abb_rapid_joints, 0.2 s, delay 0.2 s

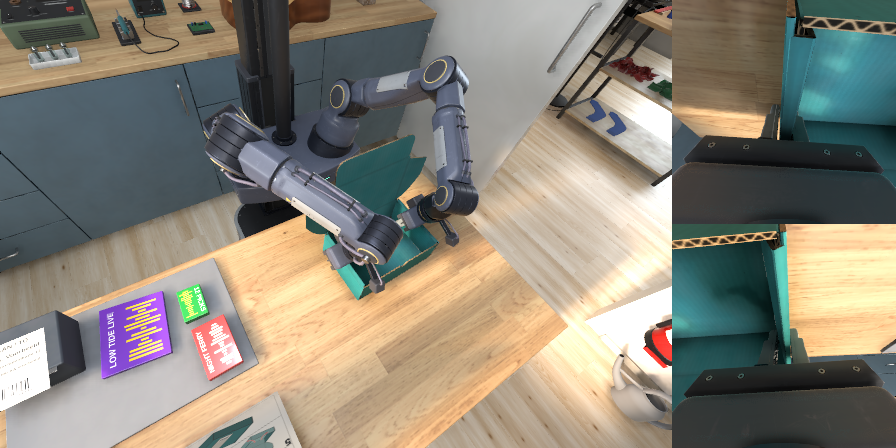R joints -4 55 24 57 -28 104 26, 511 -104 52, -43 -3 -90, 7 -100 0, 16. L joints 1 52 25 67 -27 95 31, 496 122 25, -41 -1 -91, 3 -100 0, 14. Torso joints 387. Base. Camera 795 -349 714, -45 36 -82, 50 86 10
T_ROB_R: MoveAbsJ [-4.1,55.3,23.6,56.9,-27.8,103.6,25.7], vmax, fine, tool0;
T_ROB_R: g_MoveTo 16.2;
T_ROB_L: MoveAbsJ [1.0,52.1,24.5,66.7,-27.4,95.1,31.1], vmax, fine, tool0;
T_ROB_L: g_MoveTo 13.6;
Set_torso [387.4];
Set_base [0.0,0.0,0.0];

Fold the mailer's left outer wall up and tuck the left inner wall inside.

T_ROB_R: MoveAbsJ [-3.1,56.4,23.7,57.8,-29.0,102.2,25.8], vmax, fine, tool0;
T_ROB_R: g_MoveTo 8.4;
T_ROB_L: MoveAbsJ [1.0,53.2,24.3,65.8,-27.1,96.5,30.7], vmax, fine, tool0;
Set_torso [386.1];
Set_base [-0.1,-0.1,0.0];
